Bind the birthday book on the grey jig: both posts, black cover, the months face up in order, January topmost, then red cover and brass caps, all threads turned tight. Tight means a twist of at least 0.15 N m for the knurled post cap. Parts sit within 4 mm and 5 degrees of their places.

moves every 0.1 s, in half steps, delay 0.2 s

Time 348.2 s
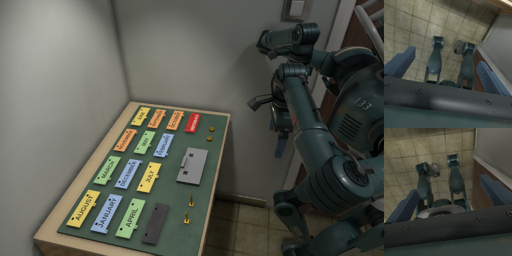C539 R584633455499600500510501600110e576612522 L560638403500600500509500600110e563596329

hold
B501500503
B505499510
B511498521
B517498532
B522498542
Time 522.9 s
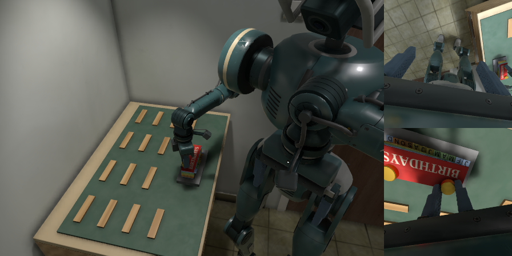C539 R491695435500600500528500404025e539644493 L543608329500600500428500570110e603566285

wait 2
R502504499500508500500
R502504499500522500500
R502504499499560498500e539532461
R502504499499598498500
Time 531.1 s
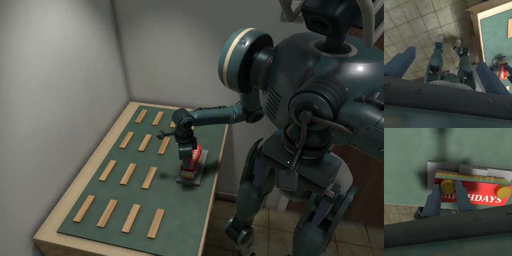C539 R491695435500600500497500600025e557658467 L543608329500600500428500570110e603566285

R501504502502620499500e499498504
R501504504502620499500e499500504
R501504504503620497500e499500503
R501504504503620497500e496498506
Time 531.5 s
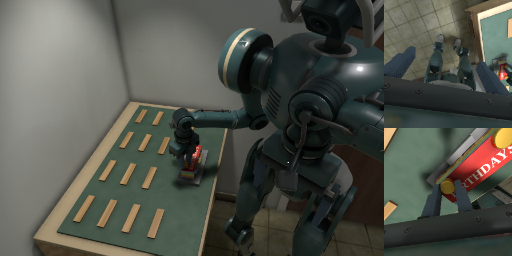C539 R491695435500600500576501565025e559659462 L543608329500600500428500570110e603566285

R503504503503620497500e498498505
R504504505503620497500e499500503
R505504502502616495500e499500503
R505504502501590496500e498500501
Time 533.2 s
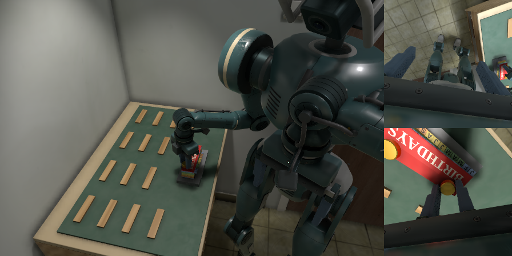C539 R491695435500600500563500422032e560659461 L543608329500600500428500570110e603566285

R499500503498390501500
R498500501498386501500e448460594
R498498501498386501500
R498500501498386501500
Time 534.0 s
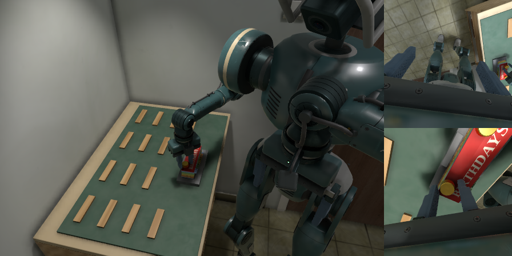C539 R491696435500600501580500560035e541645492 L543608329500600500428500570110e603566285

R498500501498386501500e423434540
R500500500498386501500
R499500498498386501500
R497498499498388501500
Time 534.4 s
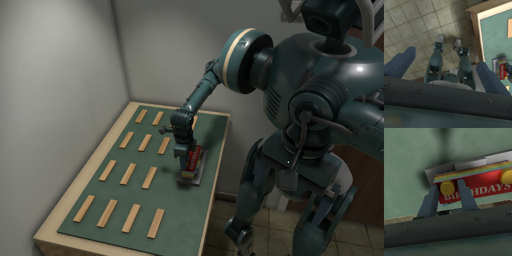C539 R491696435500600500508500600035e525632502 L543608329500600500428500569110e603566285

R498498501498386501500
R498500501498386501500
R500500500501386502500e419432486
R500500500501386502500e440450485
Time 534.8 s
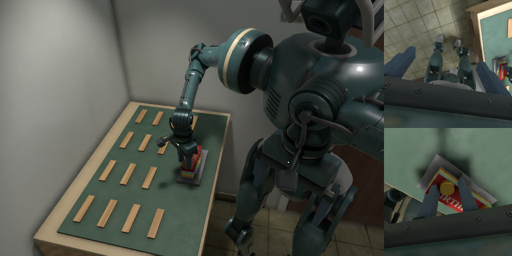C539 R491695435501600500430500571035e508618505 L543608329500600500428500570110e603566285

R499498498498386501500e470472492
R500500500497386499500e493492498
R500500500500386500500e500502500
R500500500501386502500e504506501
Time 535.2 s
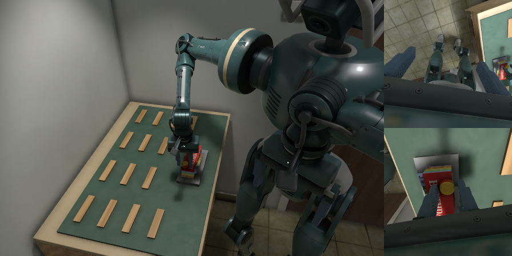C539 R491695435500600500400500495035e496608503 L543608329500600500428500570110e603566285

R500500500498384501500e508504504
R500500500498384501500e498496501
R498500501500384500500e493496498
R498500501501384502500e499502498
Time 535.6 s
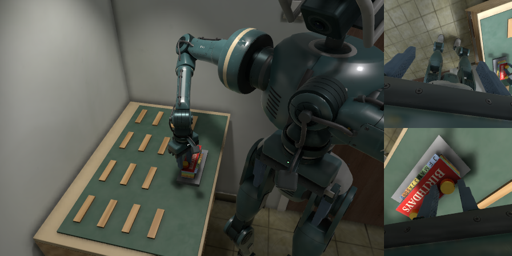C539 R491696435501600500438500421035e497608503 L543608329500600500428500570110e603566285

R500500500498386501500e504502501
R502500499498394501479e508504504
R500500500500436500500e510510503
R500500500500488500500
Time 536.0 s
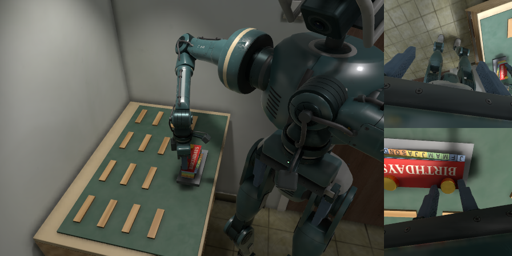C539 R491695435501600500518500402035e496608503 L543608329500600500428500570110e603566285

R500500500500548500500
R500500500500596500500
R502500499500618500500e582570510
R502502499502620499500
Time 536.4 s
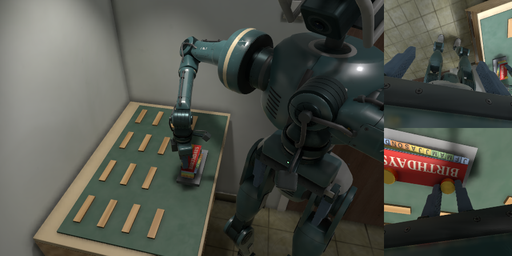C539 R491695435500600500512500401025e500611504 L543608329500600500428500570110e603566285

R502502499502620499500
R502502499499620498500e587570482
R502502499499620498500
R502502499500620500500
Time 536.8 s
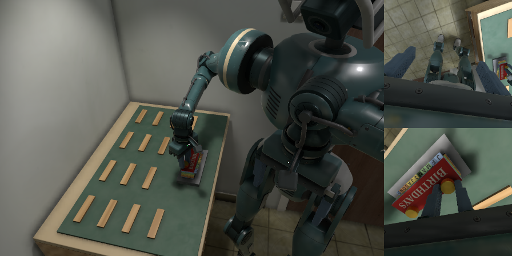C539 R491695435500600501430501429025e517626504 L543608329500600500428500569110e603566285

R502502499502620499500e581566453
R502502499501620497500
R502502499501620497500
R502504499502620499500e571556424
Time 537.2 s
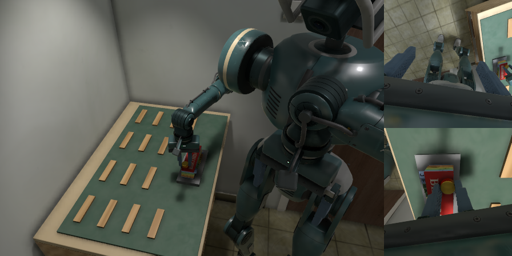C539 R491695435500600500401500510025e535640497 L543608329500600500428500569110e603566285

R502504499500620500500
R502504499499618498500
R502504499501618497500
R502504499501620497500
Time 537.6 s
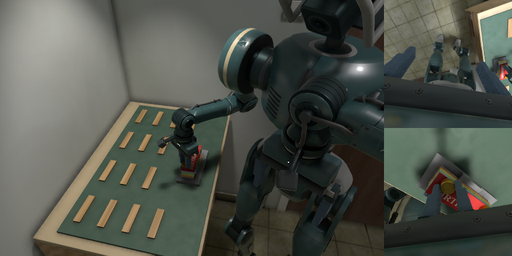C539 R491695435500600500446499584025e550652481 L543608329500600500428500570110e603566285

R502504499501620497500e530520433
R502504499502620499500e512506473
R501504502502620499500e503500497
R501504502502620499500e498500507
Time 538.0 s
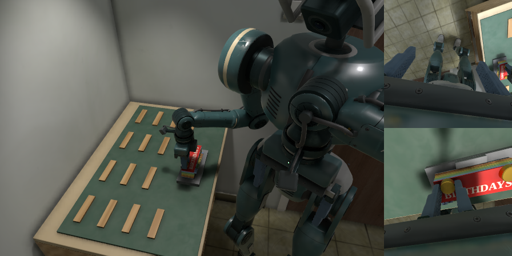C539 R491695435500600500531500595025e559659463 L543608329500600500428500570110e603566285

R501504504503620497500e499500503
R503504503503620497500e499500498
R503504503503620497500e501500497
R503504503503620497500e499500503
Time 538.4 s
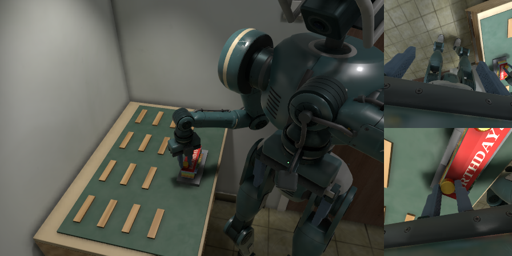C539 R491695435500600499594501535025e559659462 L543608329500600500428500569110e603566285

R503504503502622495500e496500506
R505504502501616496500e498500505
R504504501501588497500e500500500
R504504501501556497500e500500500
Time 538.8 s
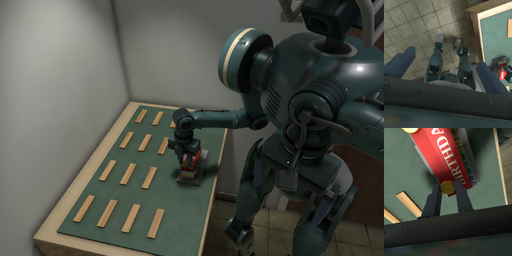C539 R491695435500600500586500448025e559659462 L543608329500600500428500570110e603566285

R502504499499526498500
R502504499499508498500
hold
hold
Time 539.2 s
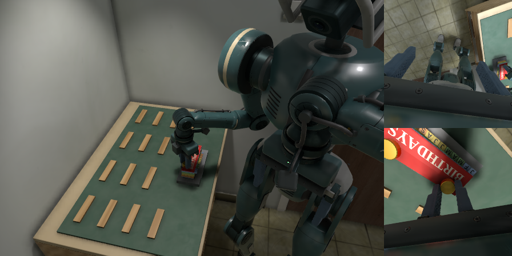C539 R491695435500600500561501421025e560659461 L543608329500600500428500570110e603566285

R500500500500500500500
hold
hold
hold
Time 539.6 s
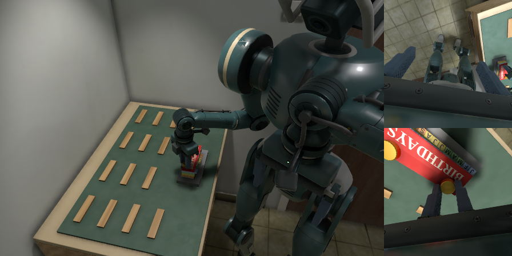C539 R491695435499600501560501420025e560659461 L543608329500600500428500570110e603566285

R500500500500500500500
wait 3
R502502499499498498510
R503502501499486498500
R501500502497448499500
R498500501498408501500e466478579
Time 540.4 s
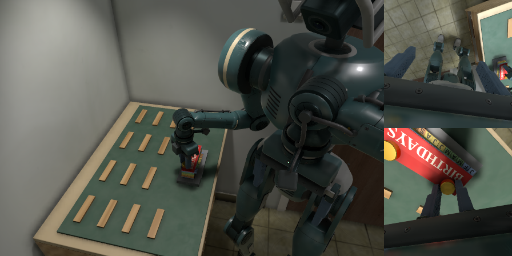C539 R491695435500600501561501421031e560659461 L543608329500600500428500570110e603566285

R498500501498390501500
R498500501498386501500e447460592
R498500501498386501500
R498500501498386501500
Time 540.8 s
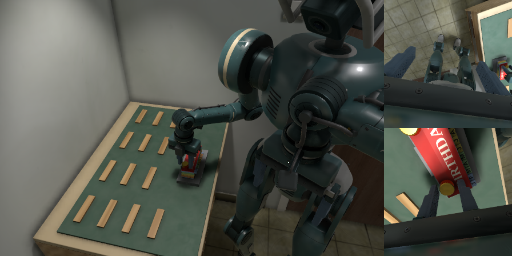C539 R491695435500600501594500467035e554655475 L543608329500600500428500570110e603566285

R500500500497386499500e434448572
R500498500497386499500
R498498501498386501500
R498500501498386501500
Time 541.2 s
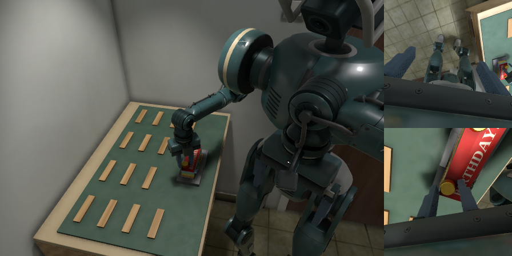C539 R491696435500600501587500550035e540645492 L543608329500600500428500570110e603566285

R498500501498386501500e420434538
R498500501498384501500
R499498498498384501500
R499498498498386501500
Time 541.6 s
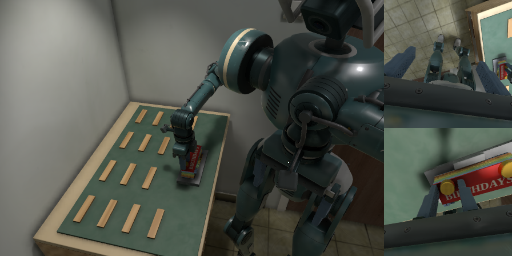C539 R491696435500600500519499598035e524632502 L543608329500600500428500570110e603566285

R498500501500386500500
R498500501500386500500
R498500501498386501500e421428487
R500498500498386501500e445448487
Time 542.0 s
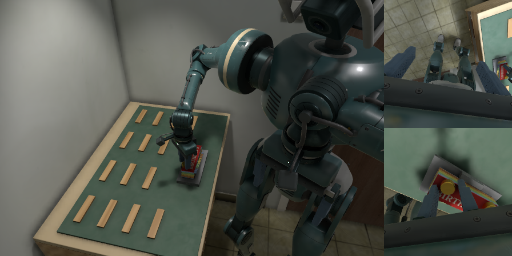C539 R491695435500600500438500579035e507618505 L543608329500600500428500569110e603566285

R500500500498386501500e481482494
R499500498498384501500e500500500
R500500500500384500500e504506501
R500500500501384502500e496498499
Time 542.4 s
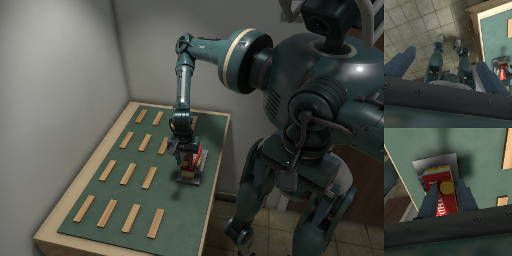C539 R491696435501600500400501505035e496608503 L543608329500600500428500570110e603566285

R500500500499386503500e496494499
R500500500498386501500e503500501
R500500500500384500500e504506501
R500500500500384500500e501502502
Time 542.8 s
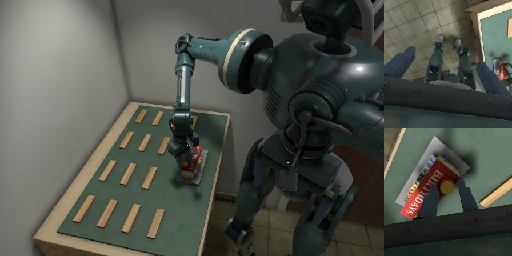C539 R491696435500600500431500428035e496607503 L543608329500600500428500570110e603566285

R500500500498384501500e503500501
R500500500498392501479e503500501
R500500500500434500500
R500500500500488500500e507506502
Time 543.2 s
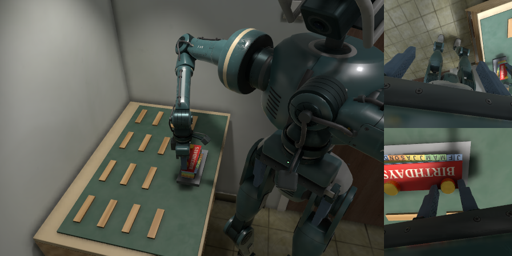C539 R491696435501600500509500400035e496608503 L543608329500600500428500570110e603566285

R500500500500550500500
R501500502500598500500
R500500500502618499500e582574512
R500502500502620499500
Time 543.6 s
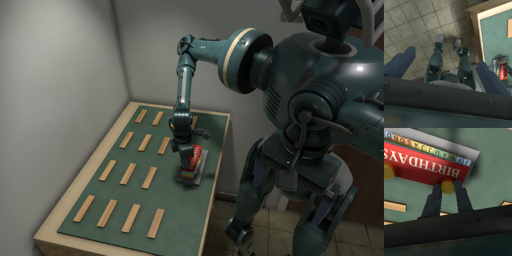C539 R491695435501600500523500403025e499610504 L543608329500600500428500570110e603566285

R502502499502620499500
R502502499500620500500
R502502499500620500500e584568475
R502502499502620499500
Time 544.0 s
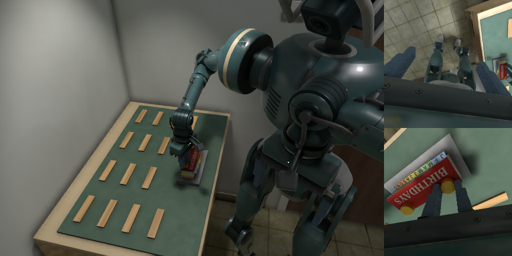C539 R491695435500600501439501421025e517626504 L543608329500600500428500569110e603566285

R502502499501618497500e581568453
R502502499499618498500
R502502499500620500500
R502502499501620497500
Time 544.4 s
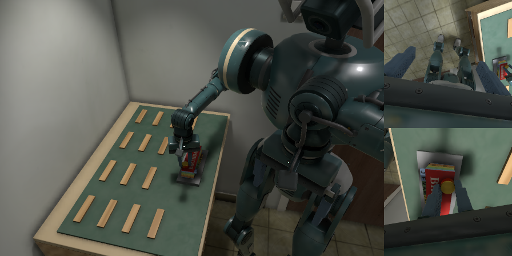C539 R491695435500600501400500498025e534640497 L543608329500600500428500569110e603566285

R502504499501620497500
R504504499501620497500e561548409
R504504499501620497500
R502504499499618498500
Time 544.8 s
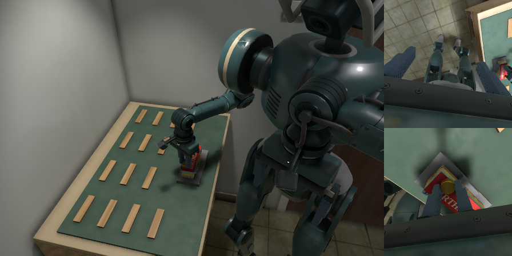C539 R491695435500600501436500577024e549652482 L543608329500600500428500570110e603566285

R502504499499620498500e532522427
R502504499502620499500e514510461
R502504499502620499500e503502490
R501504502501620497500e499498503
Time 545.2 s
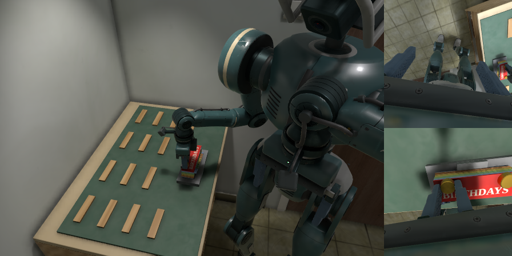C539 R491695435500600500520500598024e559659463 L543608329500600500428500570110e603566285

R501504502501620497500e499498503
R503504501503620497500e499500503
R503504503503620497500e496500508
R503504503503620497500e498500505
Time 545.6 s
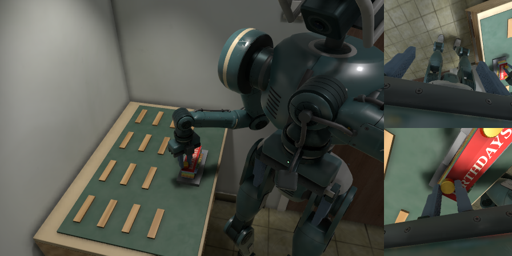C539 R491695435500600499589501546024e559659462 L543608329500600500428500570110e603566285

R505504502503620497500e498500501
R504504501503616497500e497500503
R504504501501588496500e499498503
R504504501501556496500e498498505
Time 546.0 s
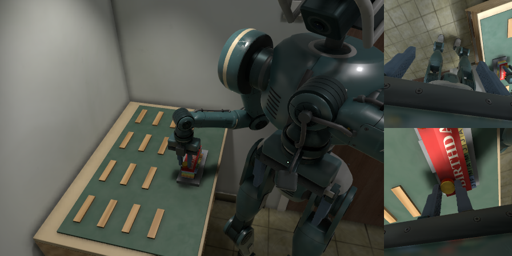C539 R491695435499600500591501459024e559659462 L543608329500600500428500569110e603566285

R506504500501528497500
hold
hold
R500500500500500500500
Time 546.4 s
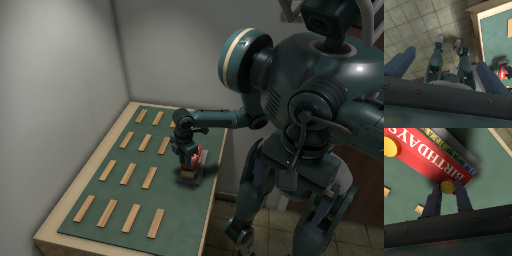C539 R490695435499600500563501422024e559659462 L543608329500600500428500570110e603566285

hold
hold
hold
R500500500500500500500
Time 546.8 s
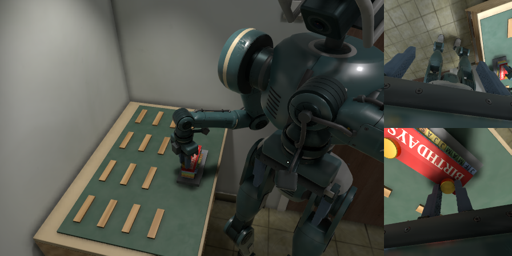C539 R490695435499600500562501421024e559659462 L543608329500600500428500570110e603566285

hold
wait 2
R500500500500498500511
R503502501499496498500
R504502501499486496500
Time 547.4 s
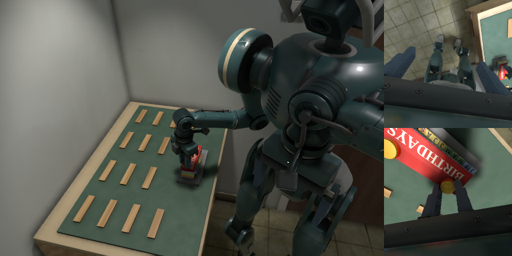C539 R490695435499600501561501421024e559659462 L543608329500600500428500569110e603566285

R501502502499448498500
R499500503498406501500e465476582
R499500503498388501500
R498500501498386501500e447460592
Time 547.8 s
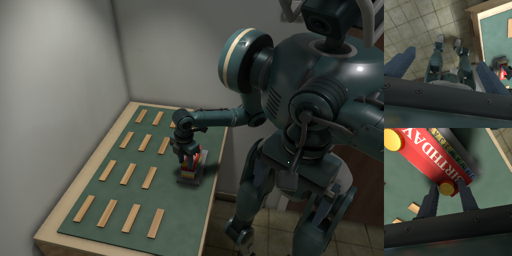C539 R491696435500600500580500439035e558658465 L543608329500600500428500570110e603566285

R497500499498386501500
R498498501498386501500
R498498501498386501500e434446572
R500500500498386501500
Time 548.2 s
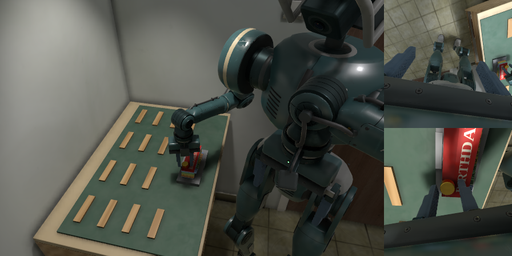C539 R491696435500600501598500521035e547650485 L543608329500600500428500570110e603566285

R500500500498384501500
R498500501498384501500
R498498501498386501500e420432538
R498498501498386501500
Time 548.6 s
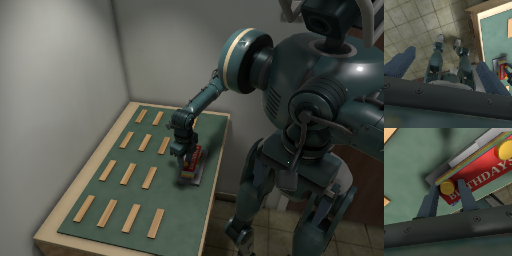C539 R491696435500600501548500588035e532638498 L543608329500600500428500570110e603566285

R499500498500386500500
R499500498500392500479
R498500501500428500500
R500500500499466498500
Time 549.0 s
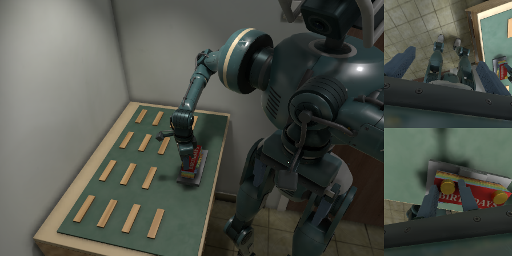C539 R491696435500600501465499594035e515624505 L543608329500600500428500569110e603566285

R500500500498476501500
R502500499498470501500
R502500499500466500500
R502500499500464500500
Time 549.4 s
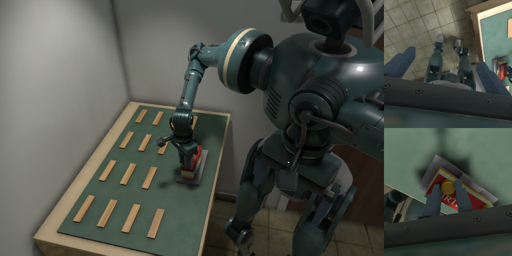C539 R491696435500600500438500578025e508618505 L543608329500600500428500570110e603566285

R502500499500462500500
R502500499500466500500
R502500499499478498500
hold
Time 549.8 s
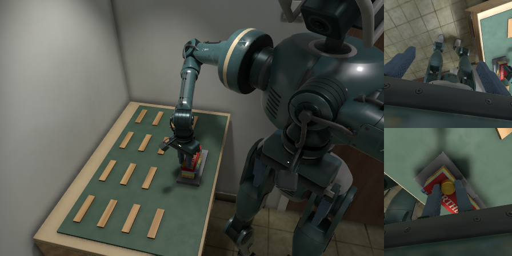C539 R491696435500600501419499559025e502613504 L543608329500600500428500570110e603566285

hold
R502500499499540498500
R502502499499580498500
R502502499500594500500e563554506
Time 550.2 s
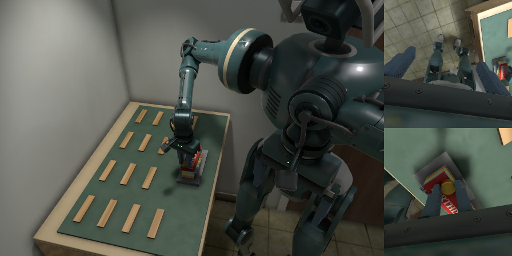C539 R492696435500600501417500556025e500612504 L543608329500600500428500570110e603566285

R502502499500596500500
R502504499499596498500
R504504499499596498500
R504504501499596498500
